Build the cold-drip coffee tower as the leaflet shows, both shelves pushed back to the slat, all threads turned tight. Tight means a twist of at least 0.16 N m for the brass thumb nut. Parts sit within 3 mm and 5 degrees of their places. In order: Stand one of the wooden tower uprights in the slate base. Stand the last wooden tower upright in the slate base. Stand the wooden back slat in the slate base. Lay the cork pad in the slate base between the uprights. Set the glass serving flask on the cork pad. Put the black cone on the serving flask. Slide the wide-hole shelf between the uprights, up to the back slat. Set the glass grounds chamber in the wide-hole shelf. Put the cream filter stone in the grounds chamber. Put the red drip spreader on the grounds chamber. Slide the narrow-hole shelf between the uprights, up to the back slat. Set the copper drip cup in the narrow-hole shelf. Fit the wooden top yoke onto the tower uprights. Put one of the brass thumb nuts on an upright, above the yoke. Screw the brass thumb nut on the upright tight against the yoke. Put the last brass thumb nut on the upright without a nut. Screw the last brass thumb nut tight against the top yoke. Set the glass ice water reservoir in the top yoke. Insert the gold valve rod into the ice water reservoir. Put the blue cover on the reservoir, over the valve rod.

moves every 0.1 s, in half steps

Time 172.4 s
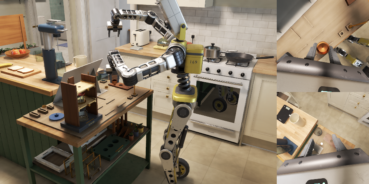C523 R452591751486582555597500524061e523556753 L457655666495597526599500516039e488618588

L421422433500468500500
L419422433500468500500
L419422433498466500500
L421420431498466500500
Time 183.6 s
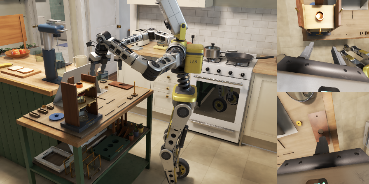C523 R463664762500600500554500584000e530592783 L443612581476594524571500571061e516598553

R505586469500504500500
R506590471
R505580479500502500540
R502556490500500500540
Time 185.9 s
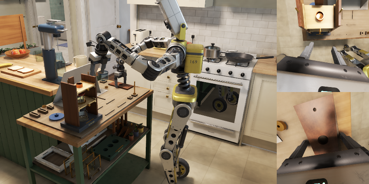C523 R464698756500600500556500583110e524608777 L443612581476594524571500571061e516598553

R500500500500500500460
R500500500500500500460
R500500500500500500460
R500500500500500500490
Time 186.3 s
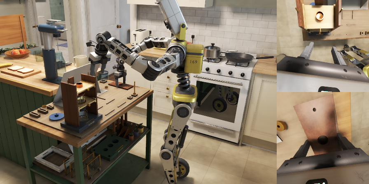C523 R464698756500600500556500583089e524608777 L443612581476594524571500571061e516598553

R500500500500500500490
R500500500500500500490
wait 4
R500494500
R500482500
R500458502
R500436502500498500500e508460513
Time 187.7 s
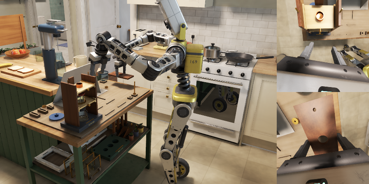C523 R464672757500600500554500584089e528595782 L443612581476594524571500571061e516598553

R503372508500496500500
R503372508500496498500
R503372508502496498500e514444498
R503372508500496500500e511444494
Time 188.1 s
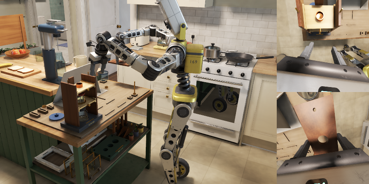C523 R465648759500600500552500585089e533583784 L443612581476594524571500571061e516598553

R501372506500494500500
R503374506
R503384506500496500500
R501398506500496500500
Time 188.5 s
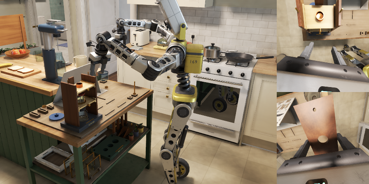C523 R466621760500600500549500587089e534573781 L443612581476594524571500571061e516598553

R501428504
R501456504
R500480502
hold
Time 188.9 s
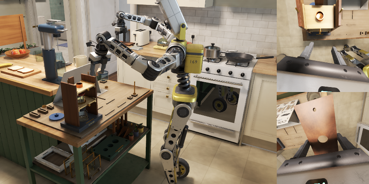C523 R466607761500600500548500588089e534569779 L443612581476594524571500571061e516598553

hold
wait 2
B500500502
B500500509
B500500518
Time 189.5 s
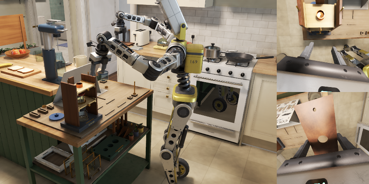C523 R464607760500600500547500588089e533569779 L444612579476594524569500572061e517598552

B500500528
R499500496 L502500498 B500500538
L502500498 B500500547
B500500555
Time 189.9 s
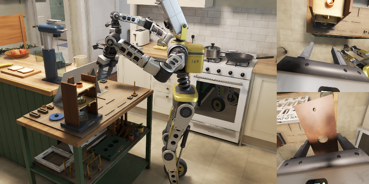C523 R454607745500600500536500593089e521570773 L456612563473594521560500580061e530598547

R500498498 L502500498 B500500562
R500498498500498500500 B500500568
B500500573
B500500577
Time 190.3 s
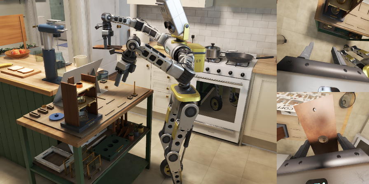C523 R441607718500600500515500599089e501569760 L480612541469594515543500590061e555598539

B500500580
B500500582
L502500498 B500500583
B500500582
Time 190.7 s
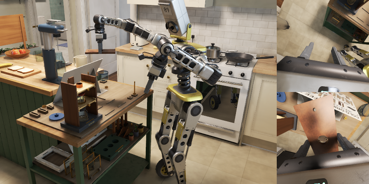C523 R433607683500600500491500600089e482569739 L514612521466594507520500598061e587598538

B500500580
L500500502 B500500577
B500500573
B500500568
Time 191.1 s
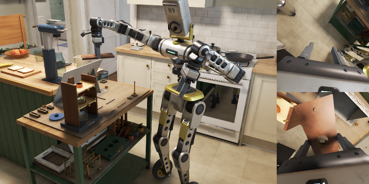C523 R434607651500600501469500595089e468569715 L549612510466594499497500600061e617598543

L498500500 B500500561
B500500554
B500500546
B500500538
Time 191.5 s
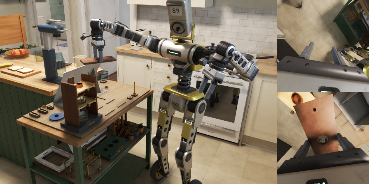C523 R438607629500600501454500589089e462569697 L574612508466594494482500598061e636598552

R498498502 L498500500 B500500528
B500500518
R498500502500502500500 B500500508
R498500502 L498500500
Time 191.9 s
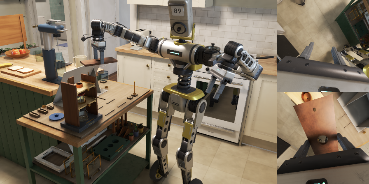C523 R440607623500600501451499587089e461569690 L581612508467594493477500597061e643598555

hold
hold
hold
hold
B503500508
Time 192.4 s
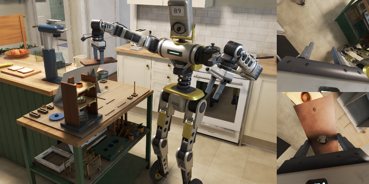C523 R440607623500600501451499587089e461569690 L581612508467594493477500597061e643598555

B510500523
L502502498 B518501541
R501500494 B524501555
R501500494 L504502497 B527501562
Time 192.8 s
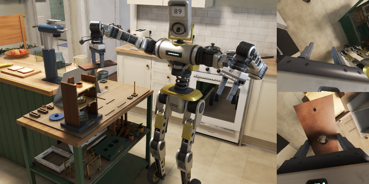C523 R442607600500600501440499580089e455569673 L596612503468594488465500594061e650598558

B527501563
B525502557
B519501544
L498500500 B511500527
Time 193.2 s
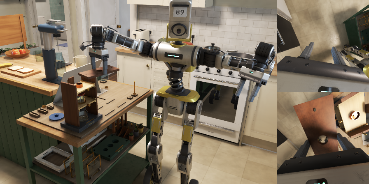C523 R448607572500600501429499570089e450569644 L615613501470594484451500587061e661598564

hold
R497498509 L496498503
hold
hold
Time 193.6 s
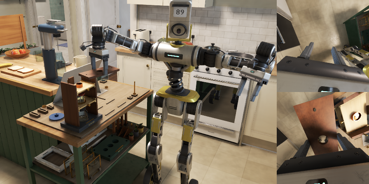C523 R448607572500600500428500570089e449570642 L616612501470594483451500587061e662598564

hold
hold
L500498502
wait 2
R493502507500496500500
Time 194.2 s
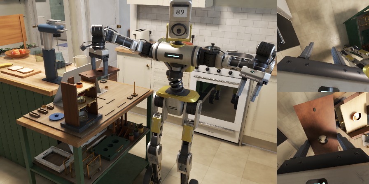C523 R448607572500600501428499570089e449570642 L616612501470594483451500587061e662598564

R482504517500492500500
R465510534500486500500
R452514546500480500500
R443520553500476500500
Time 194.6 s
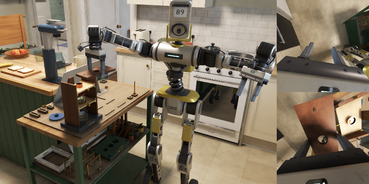C523 R443609577500600500423499564089e446572648 L616612501470594483451500587061e662598564

R445524553500476500500
R456524541500482500500
R471522525500490500500
R486516512500496500500
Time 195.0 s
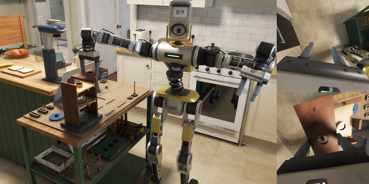C523 R432615587500600500414500551089e442576656 L616612501470594483451500587061e662598564

R495508505
R500502500
hold
hold
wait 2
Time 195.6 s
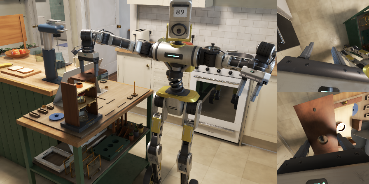C523 R431616587500600500414500551089e442577657 L616612501470594483451500587061e662598564

R491500505
R480500513
R463502524
R450502530
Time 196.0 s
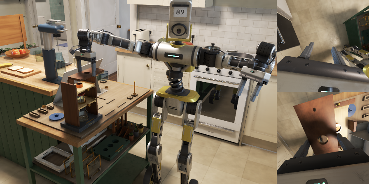C523 R427616590500600500414500551089e441578659 L616612501470594483451500587061e662598564

R443502535
R445502535
R454506527
R465510521
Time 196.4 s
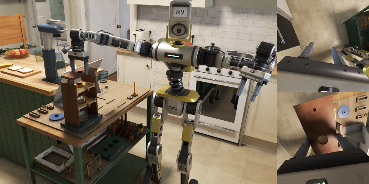C523 R416617596500600500414500551089e440579662 L616612501470594483451500587061e662598564

R479510511
R492508503
R498506500
R500502500
